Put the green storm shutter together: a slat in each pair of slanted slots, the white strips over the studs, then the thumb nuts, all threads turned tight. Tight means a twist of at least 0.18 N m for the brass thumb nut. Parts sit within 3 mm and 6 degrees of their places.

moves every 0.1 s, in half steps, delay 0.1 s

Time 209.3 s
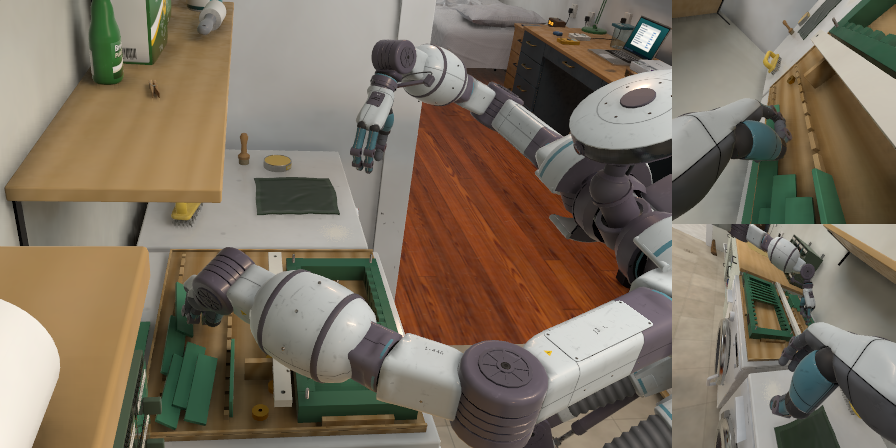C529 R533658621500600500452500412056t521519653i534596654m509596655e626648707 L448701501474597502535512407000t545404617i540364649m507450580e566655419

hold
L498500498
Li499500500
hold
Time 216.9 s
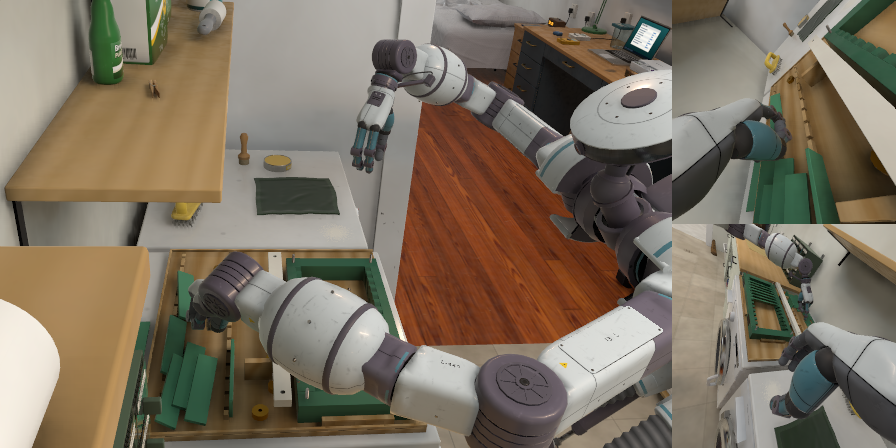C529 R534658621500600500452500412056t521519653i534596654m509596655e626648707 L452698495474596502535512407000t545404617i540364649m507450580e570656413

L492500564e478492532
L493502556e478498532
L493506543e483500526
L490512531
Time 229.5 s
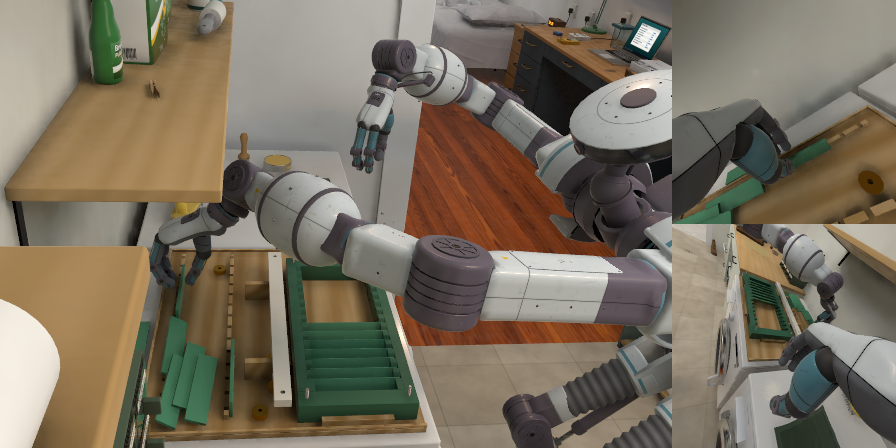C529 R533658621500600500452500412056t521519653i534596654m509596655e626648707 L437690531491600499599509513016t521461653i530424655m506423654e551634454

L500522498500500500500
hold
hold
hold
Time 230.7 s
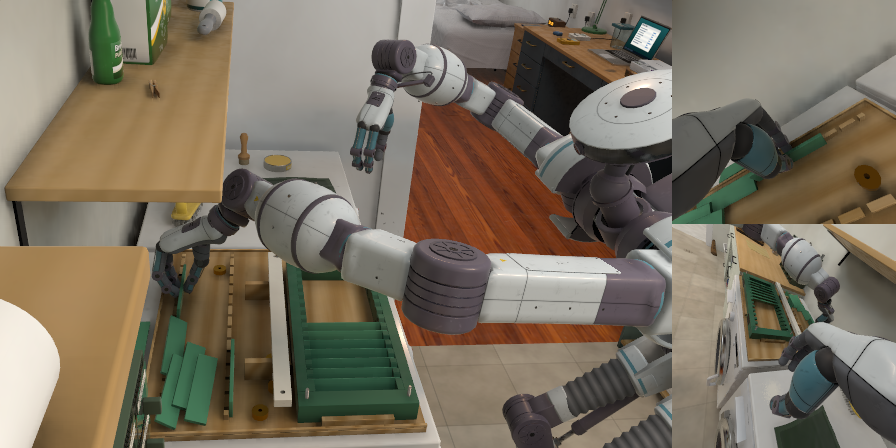C529 R533658621500600500452500412056t521519653i534596654m509596655e626648707 L437694532492600499599508513003t522454654i530431655m506431655e551635454

Lt502481493i499510495m501505497
Lt503473489i499513493m501507496
Li499514494
Lt503477491i499515494m500508497
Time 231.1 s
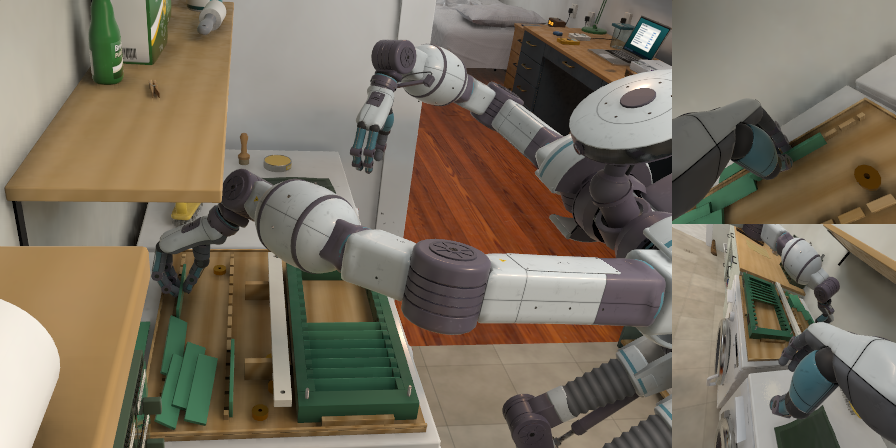C529 R533658621500600500452500412056t521519653i534596654m509596655e626648707 L437694531492600499599508513000t522452653i530432654m506431654e551635454

L500496500
L500474500
L500446500
L508426499498504500500e506462497
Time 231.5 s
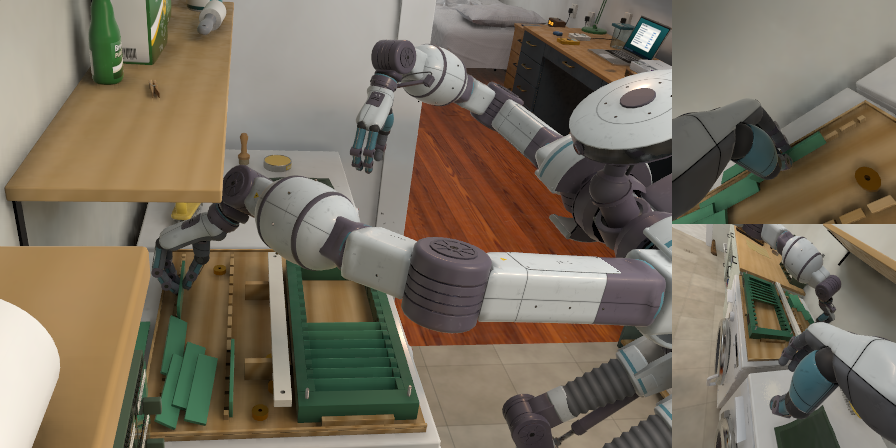C529 R533658621500600500452500412056t521519653i534596654m509596655e626648707 L437690532492600499599508512000t522452653i529431654m506431654e551634454

L522424499497510496500e512460487
L541446497495520493500e514468471
L555476497493528491500e517478458
L565498494492532487500
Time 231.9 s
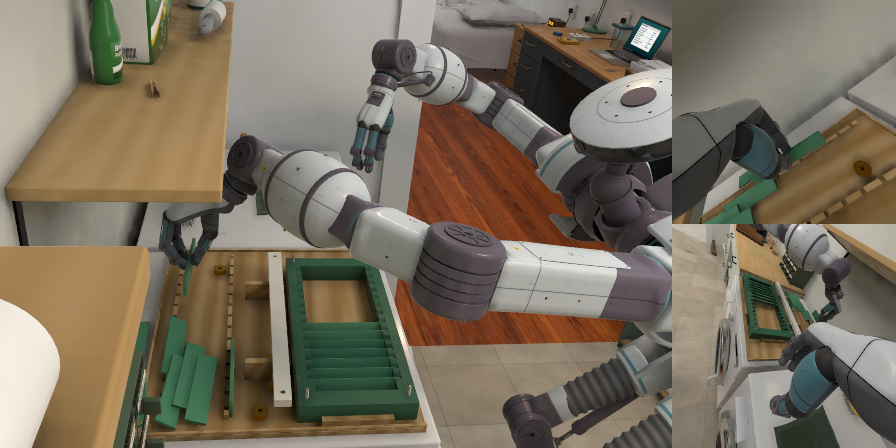C529 R533658621500600500452500412056t521519653i534596654m509596655e626648707 L443677531494600496600506501000t522452653i529431654m506431654e553627451

L567498496492534487500
L569498496492536487500
L571498497490536487500e516494464
L571500497490534487500e516490468
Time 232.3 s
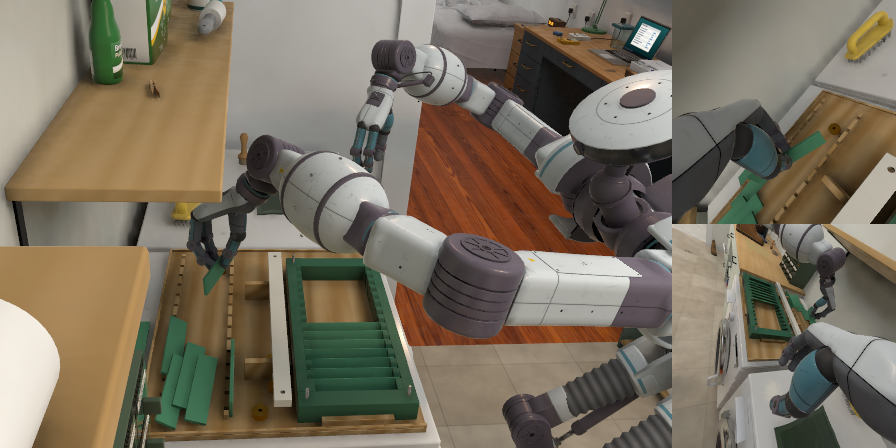C529 R533658621500600500452500412056t521519653i534596654m509596655e626648707 L458676530501599490597497476000t522452653i529431654m506431654e557625441

L569498496492534487500e516494468
L569498496492534485500e513496473
L569500496490534485500
L571498499490534487500
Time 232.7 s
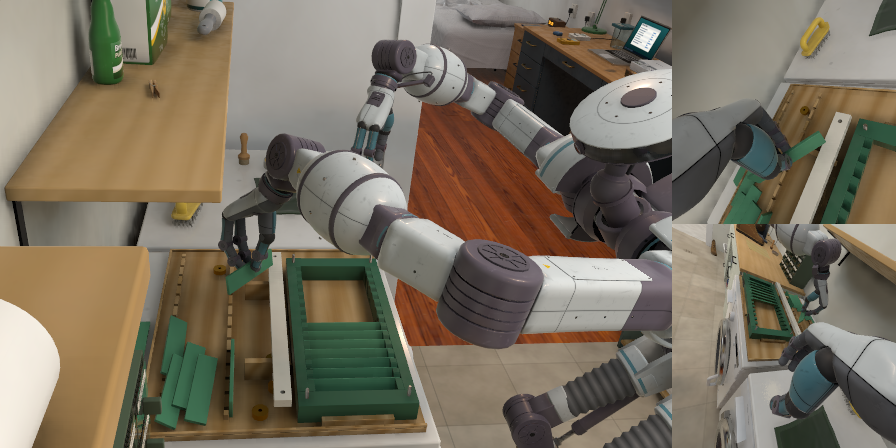C529 R533658621500600500452500412056t521519653i534596654m509596655e626648707 L474676528506598481587486453000t522452653i529431654m506431654e561624434

L571498499492534487500
L571500497492536485500e510500481
L571500497490536485500t502478491i500516493e510498483
L571500497490534487500e508498487
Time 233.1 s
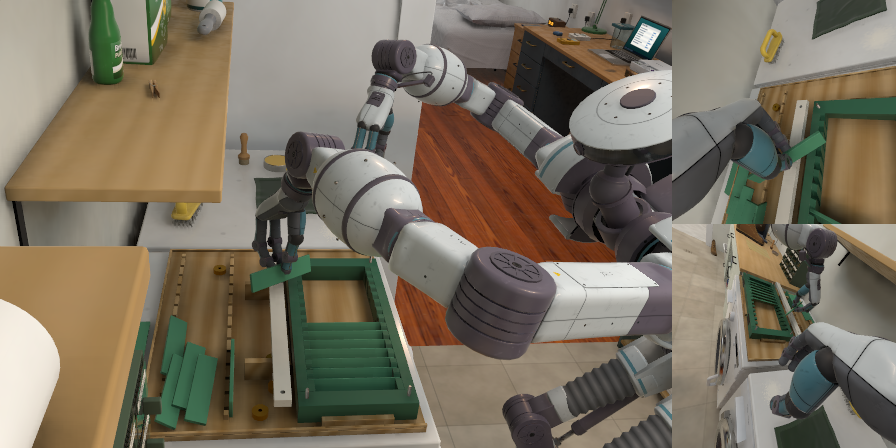C529 R533658621500600500452500412056t521519653i534596654m509596655e626648707 L489675527508596472570475433000t522452653i529431654m506431654e563624429

L571498499490534487500e507496489
L571500497490534485500e505498493
L571500497490534485500e505502491
L567504498492534487500e503502494
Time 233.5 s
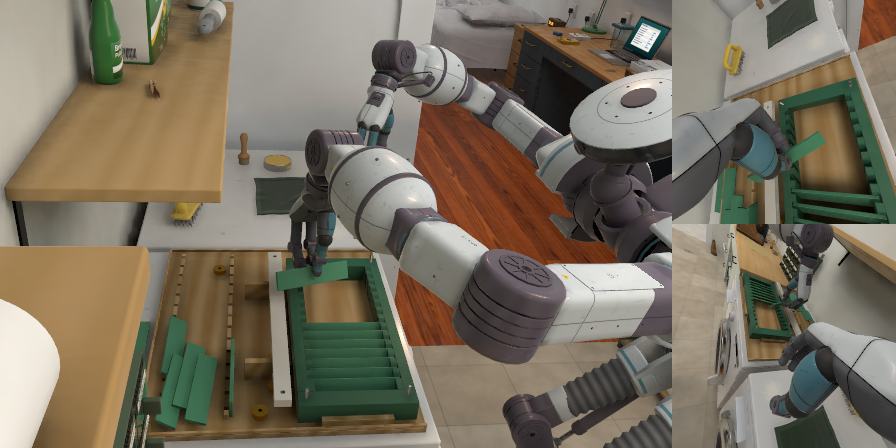C529 R533658621500600500452500412056t521519653i534596654m509596655e626648707 L505675526508592463548464420000t521452653i529432654m506431654e565623426

L561510497492534487500e500504498
L549522494490532487500e496512502
L533536494490532487500e491522505
L517538494491526489500e491518509
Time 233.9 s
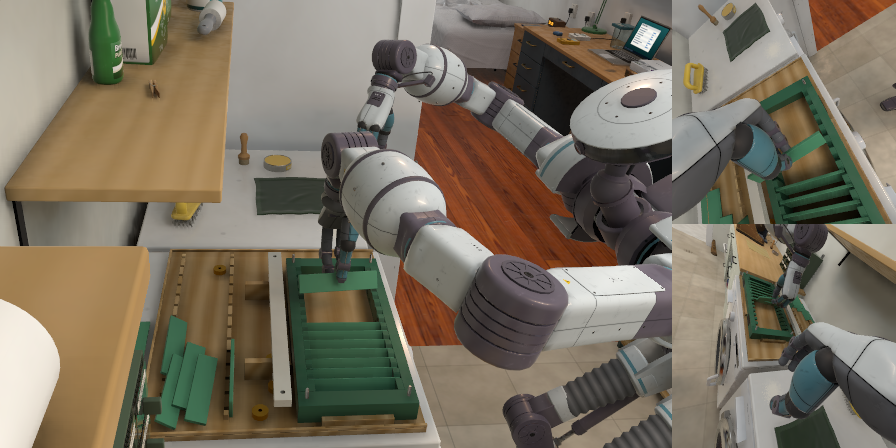C529 R533658621500600500452500412056t521519653i534596654m509596655e626648707 L517678524505589455523455414000t521452653i529432654m506431654e566624424

L507536495495518491500e493514507
L502518498e496512503
L500504500498502498500e498504502
hold
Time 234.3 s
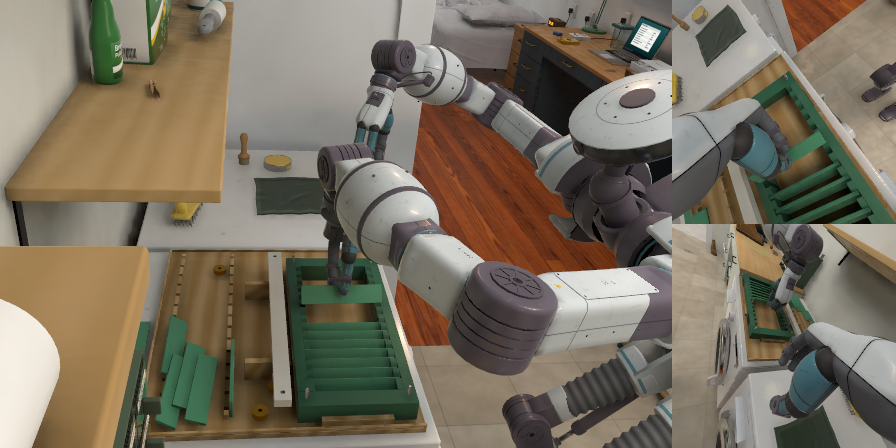C529 R533658621500600500452500412056t521519653i534596654m509596655e626648707 L518683523504587451511451413000t521452653i529432654m506431654e564627426

L500500500
hold
hold
L500504498498504502500
L500506496498508504500
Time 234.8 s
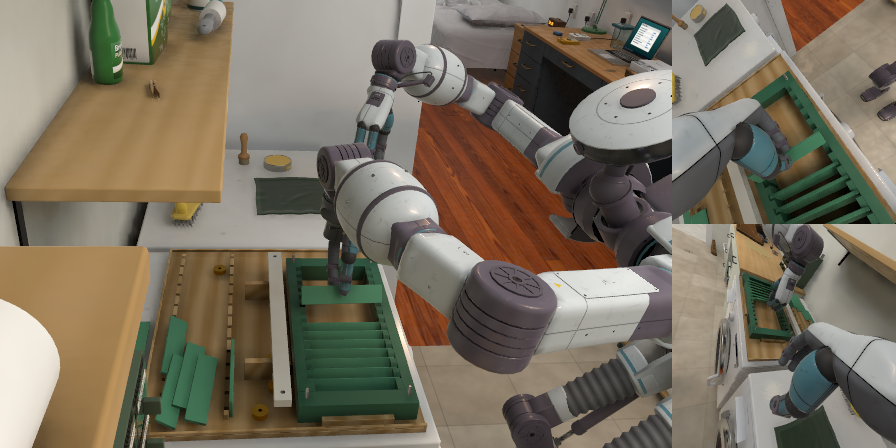C529 R533658621500600500452500412056t521519653i534596654m509596655e626648707 L518683523504587451511451414000t521452653i529432654m506431654e564627426

L503508494495508505500
L501508494495506505500
L501508494
L501510494
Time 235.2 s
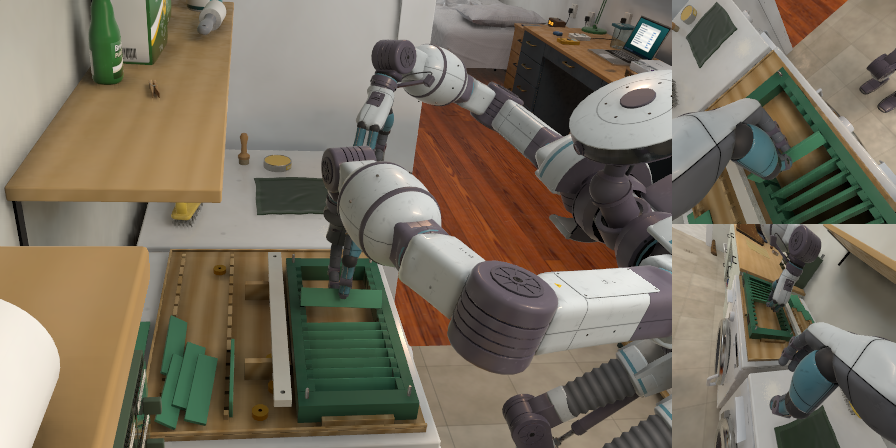C529 R533658621500600500452500412056t521519653i534596654m509596655e626648707 L518685522498586448508449415000t521452653i529432654m506431654e564627426

L503508494
L504506497
L505508495500498496500
L501514492501496494500
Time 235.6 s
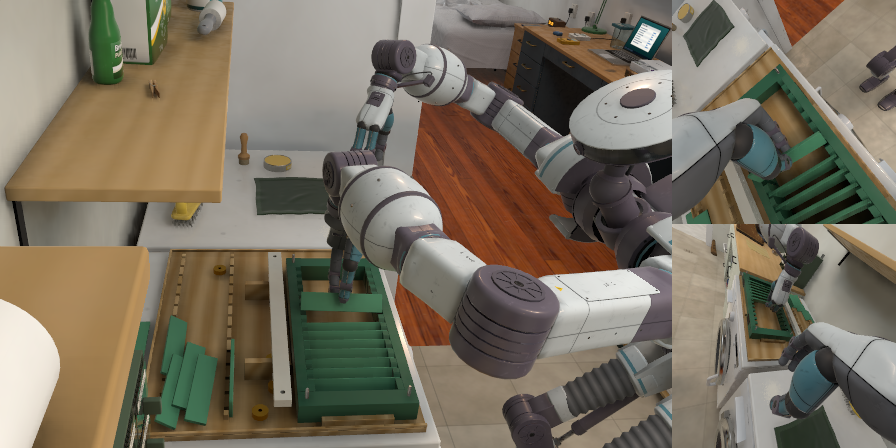C529 R533658621500600500452500412056t521519653i534596654m509596655e626648707 L518686521498585448508448415000t521452653i529432654m506431654e565628425

L498520486501496494500
L498524482
L500526482
L502524484
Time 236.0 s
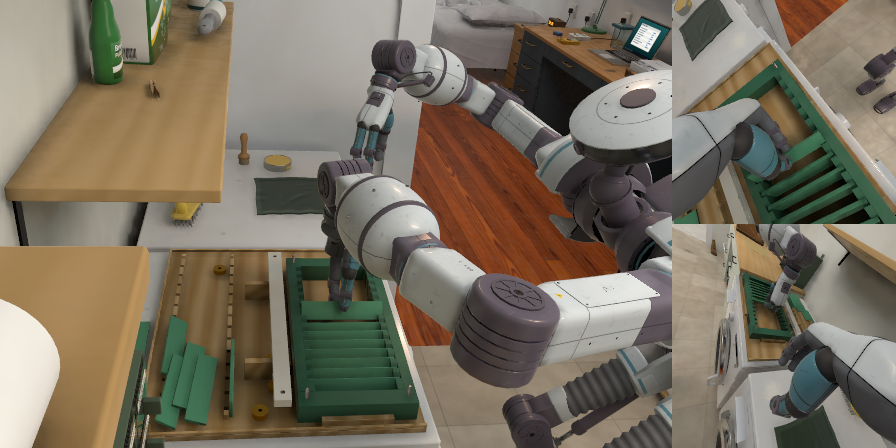C529 R533658621500600500452500412056t521519653i534596654m509596655e626648707 L519690518502586448508448415000t521452653i529432654m506431654e565631423

L501514490
hold
hold
Lt501483494i501512496m500506497
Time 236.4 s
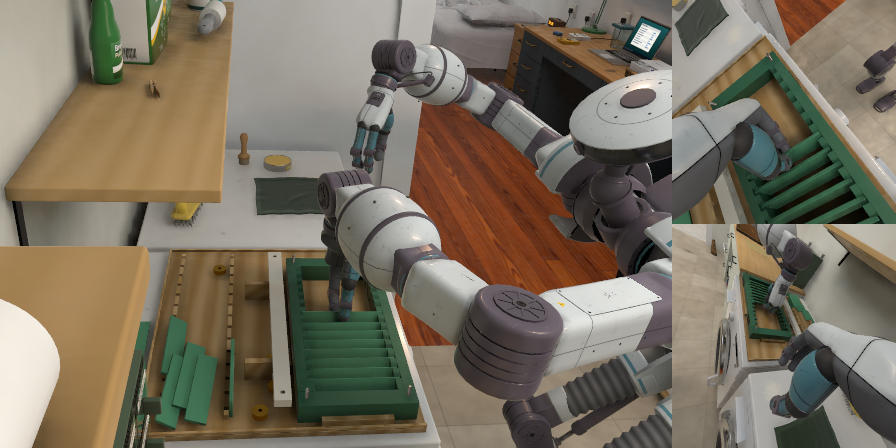C529 R533658621500600500452500412056t521519653i534596654m509596655e626648707 L519693516502586448508448415000t521452653i529432654m506431654e566633421

Lt500494498i500504499m500502499
Lt500501500i499500500m500499500
Li499499500
Lm500499500
Lt500500499i500499500m500499500
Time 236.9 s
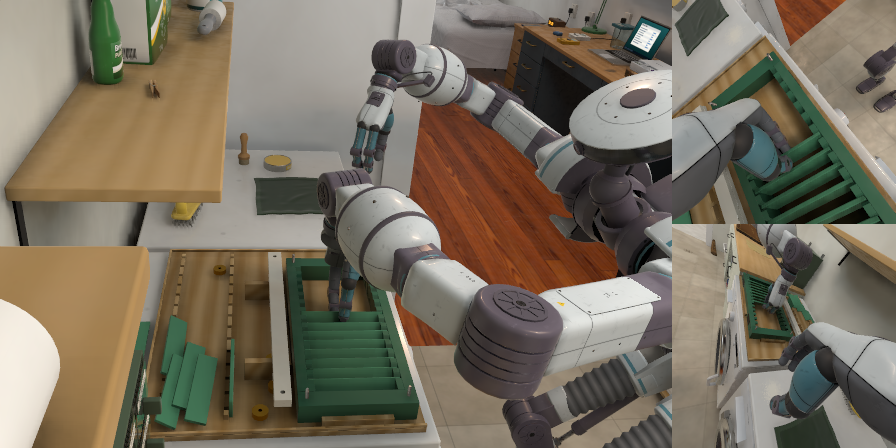C529 R533658621500600500452500412056t521519653i534596654m509596655e626648707 L519693516502586448508448415004t521454653i528430655m505430655e566633421

Lt500502500i500497500m500497500
Lt500506500i500494499m500494500
Lt501507501i501495500
Lt501504500
L500498502e500494502
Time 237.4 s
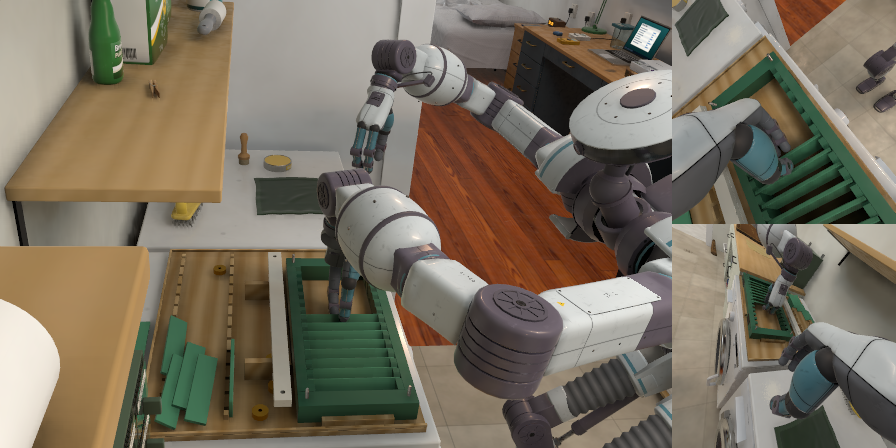C529 R533658621500600500452500412056t521519653i534596654m509596655e626648707 L519693516502586449508449415013t521458653i529425654m505424655e566633421

L499480512t500503501e497484510
L497460522500498500500t500501501e494474517
L498450520503488504500e501474506
L497452508507478507500t500499500e509478491
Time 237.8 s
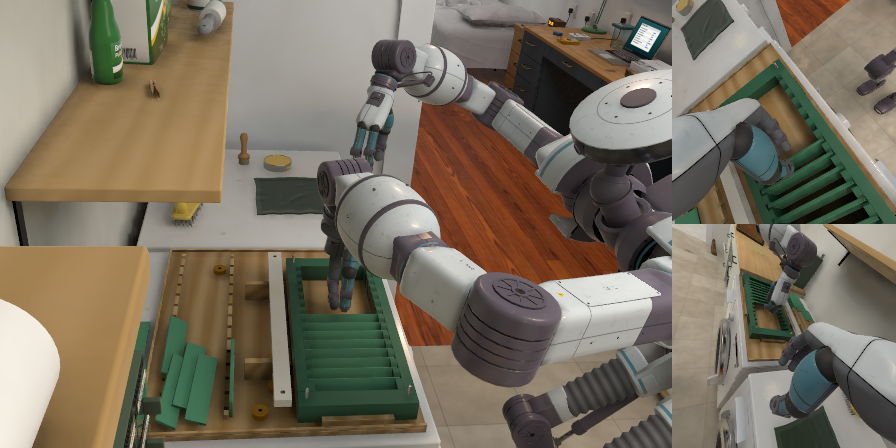C529 R533658621500600500452500412056t521519653i534596654m509596655e626648707 L518688519503586449510449415017t521461653i529424655m505424655e565630423

L489458491509470509500e519482476
L479470475511466511500e524486469
L468484466511466511500
L461496457511466511500
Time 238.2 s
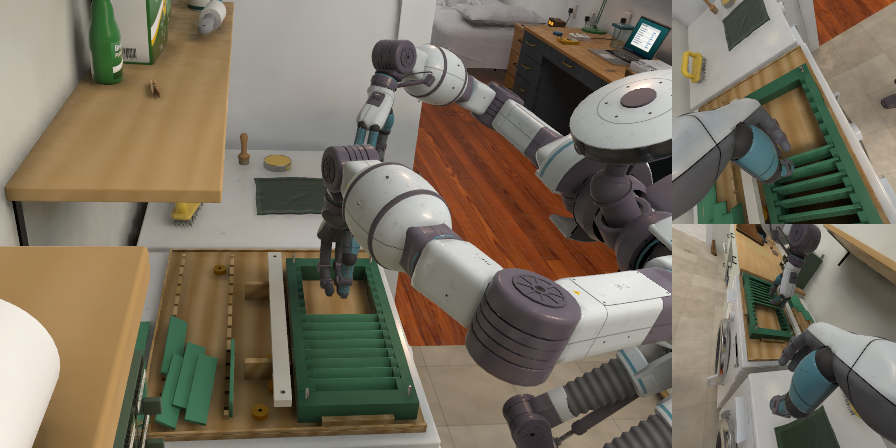C529 R533658621500600500452500412056t521519653i534596654m509596655e626648707 L515680517507590456533456416016t521460653i529424655m505424655e569626419

L459502455510466513500
L459502455508466513500
L459500455508466513500e526502467
L459502455511466511500e528502465
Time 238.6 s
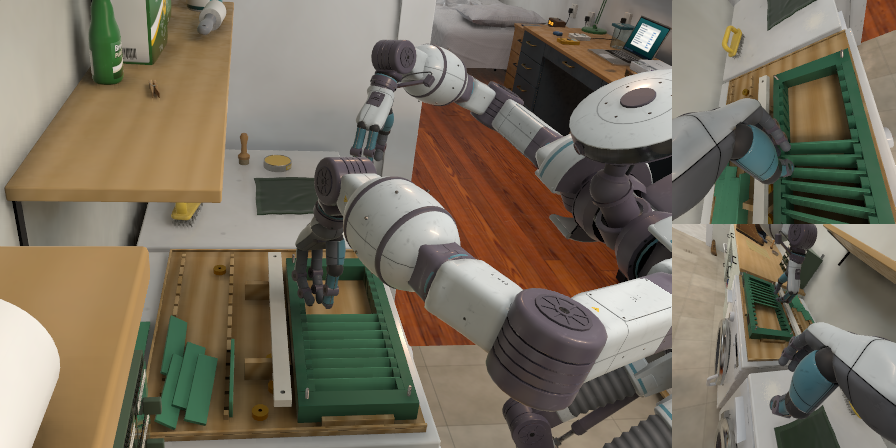C529 R533658621500600500452500412056t521519653i534596654m509596655e626648707 L506680507510593465557466425016t521460653i529424655m505424655e574627411

L459502455511466511500
L459502453510466513500
L459502455508466513500
L459502455508466513500
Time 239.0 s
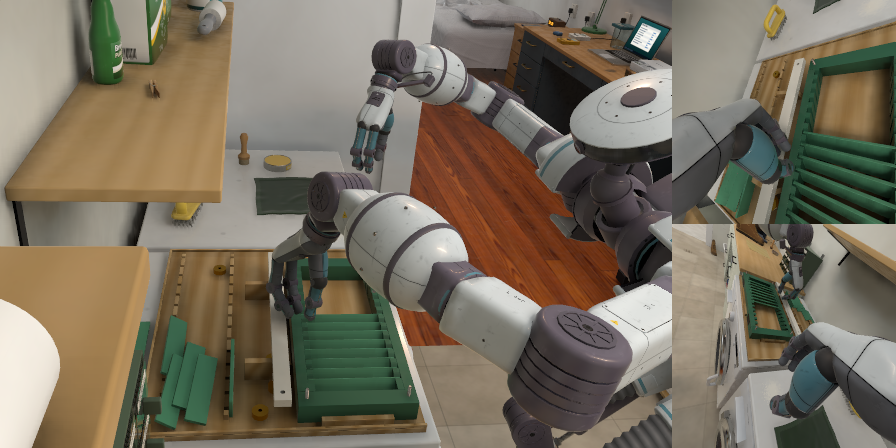C529 R533658621500600500452500412056t521519653i534596654m509596655e626648707 L497680498509597476578478441016t521460653i529424655m505424655e580629404

L461502455508466513500
L461502455510466513500e519504478
L461502455510466513500
L459500455508466513500
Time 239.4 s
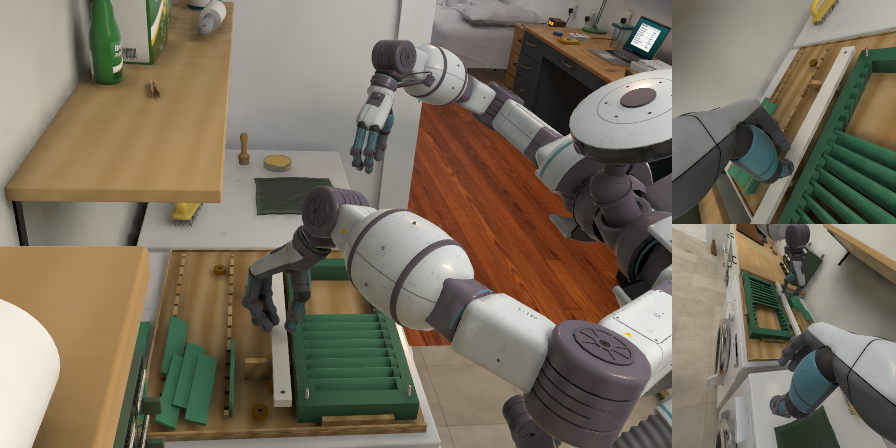C529 R533658621500600500452500412056t521519653i534596654m509596655e626648707 L488681488506599485592489462016t521460653i529424655m505424655e584631400

L459502455508466513500
L461502455508466513500
L463502455510466513500e509504491
L463502457510466513500
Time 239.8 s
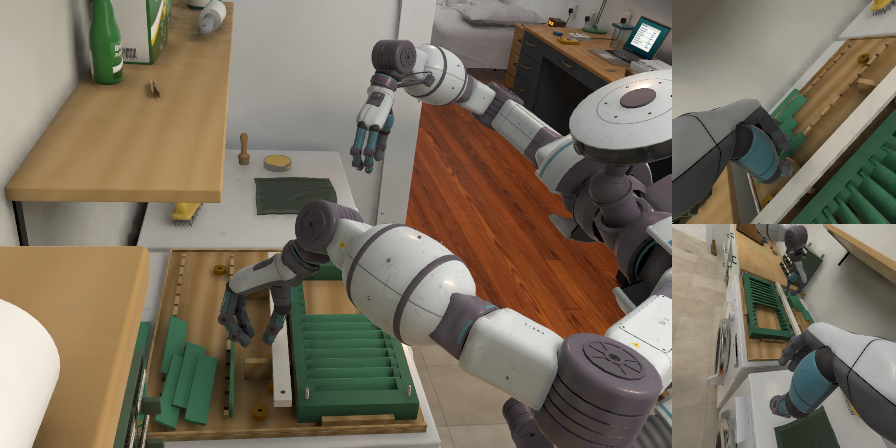C529 R533658621500600500452500412056t521519653i534596654m509596655e626648707 L479681479500600493599499487016t521460653i529424655m505424655e587633397

L465506459509466511500
L470512466507470511500
L479526477505480509500
L487536488
